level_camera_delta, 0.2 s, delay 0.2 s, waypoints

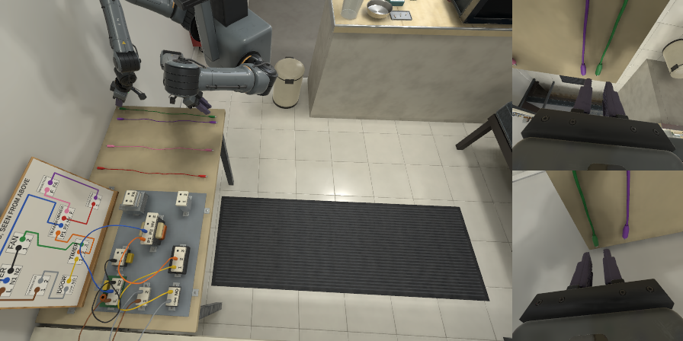R -661 924 823, -54 84 5, -9 0 -100, 23. L -238 925 774, 54 84 -4, 8 0 100, 23. Base. Camera 986, -1 90 44, 100 1 0

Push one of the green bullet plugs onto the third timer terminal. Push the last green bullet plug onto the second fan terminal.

R495510500499501499500 L500510500500500500500 B500500500
